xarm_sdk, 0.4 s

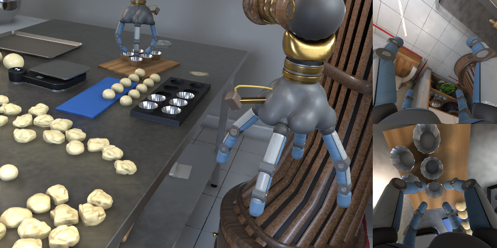R 612 -416 79, 0 0 -100, 15 99 0, 68, tips 0 -43 179, 44 0 179, 0 44 179, -43 0 179. L 532 677 166, 0 0 -100, 71 -71 0, 195, tips 0 110 179, 110 0 179, 0 -110 179, -110 0 179. Base. Camera 887 1231 543, -27 -86 -42, -96 26 9
right.set_servo_cartesian([611.8, -415.8, 79.1, 179.8, 0.1, 171.2])
right.set_gripper_position(294)
right.move_thumb(0.0, -43.4, 178.6)
right.move_index(43.9, 0.3, 179.1)
right.move_middle(-0.1, 43.7, 178.9)
right.move_ring(-43.4, -0.3, 178.9)
left.set_servo_cartesian([532.4, 676.8, 165.7, -179.8, 0.1, 45.0])
left.set_gripper_position(850)
left.move_thumb(0.0, 109.7, 178.9)
left.move_index(109.8, 0.0, 178.8)
left.move_middle(0.0, -109.8, 178.8)
left.move_ring(-109.8, 0.0, 178.8)
base.move(0.0, 0.0, 0.0)

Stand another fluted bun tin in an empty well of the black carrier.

right.set_servo_cartesian([613.7, -416.0, 53.4, 179.9, 0.1, 171.2])
right.set_gripper_position(292)
right.move_thumb(0.0, -43.5, 178.6)
right.move_index(43.8, 0.4, 179.1)
right.move_middle(-0.1, 43.9, 178.8)
right.move_ring(-44.0, -0.3, 178.8)
left.set_servo_cartesian([532.8, 676.4, 165.8, -179.8, 0.1, 45.0])
base.move(0.1, 0.0, 0.0)
